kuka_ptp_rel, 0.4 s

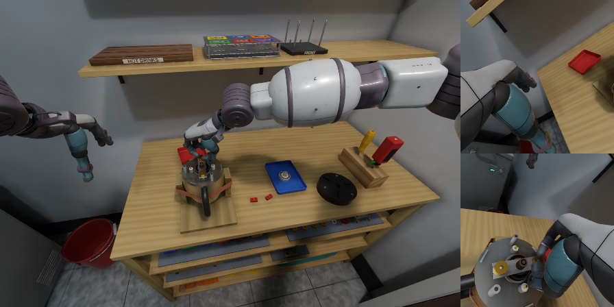R joints 123 42 -107 115 73 -41 30, 666 6 190, 2 3 -100, 62 79 4, 4, tips 26 41 133, 27 74 136, 9 55 83. L joints 114 73 -84 129 62 -74 60, 630 292 276, 0 0 -100, -100 0 0, 119, tips 22 14 152, 30 -130 154, 6 -130 154. Torso joints 471. Base. Head -10 42. Camera 203 -15 619, 73 -13 -67, -17 -99 0

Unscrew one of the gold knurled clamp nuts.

R: PTP_REL {A1 -2.60, A2 -0.70, A3 3.00, A4 -6.46, A5 24.53, A6 -0.12, A7 -38.46}
R: GRIP(0.0)
R: SET_middle({middle_x 0.0, middle_y 0.1, middle_z -3.1})
L: PTP_REL {A1 -0.06, A2 -0.04, A3 -0.05, A4 -0.05, A5 -0.04, A6 0.03, A7 0.01}
